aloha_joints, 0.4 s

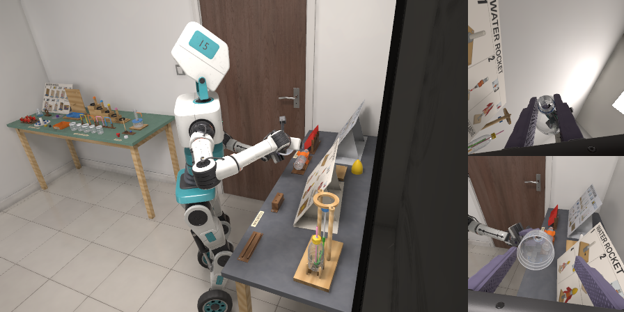R joints 73 92 -65 117 -40 53 -48, 423 -229 347, 33 81 -49, 90 -43 -10, 106. L joints 16 17 -44 87 -8 45 -56, 462 -65 259, 32 -76 57, -29 49 82, 30. Torso joints 388. Base. Camera 111 -1482 987, 5 88 -47, 99 -10 -9
[0.278, 0.296, -0.773, 1.513, -0.135, 0.786, -0.974, 0.23, 1.267, 1.599, -1.135, 2.050, -0.695, 0.934, -0.843, 0.83, 0.388, 0.000, 0.000, 0.000]

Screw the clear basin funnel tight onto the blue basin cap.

[0.323, 0.141, -0.773, 1.346, -0.112, 0.872, -0.992, 0.21, 1.266, 1.599, -1.135, 2.050, -0.693, 0.933, -0.845, 0.83, 0.388, 0.000, 0.000, 0.000]
